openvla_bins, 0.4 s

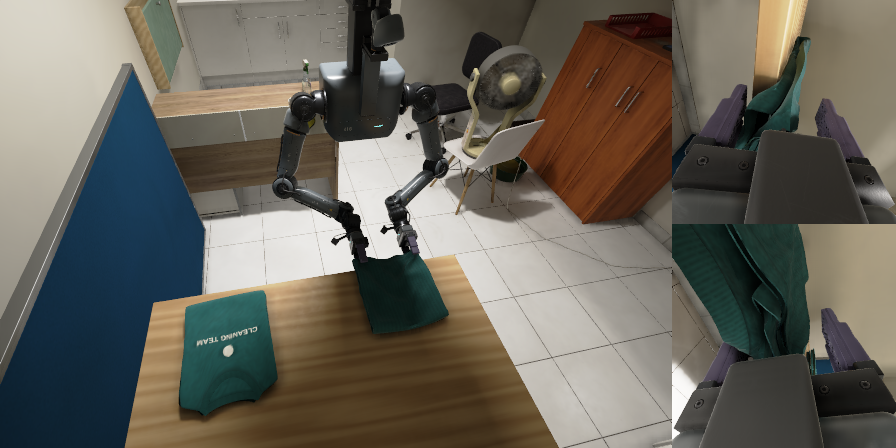R 104 158 1262, 19 81 -55, 4 -57 -82, 78. L 307 130 1290, 19 81 -55, 4 -56 -82, 77. Base. Camera 1838, 1 -67 -75

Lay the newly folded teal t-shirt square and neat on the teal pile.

127 121 127 118 130 126 184 127 121 127 118 130 127 189 128 128 128
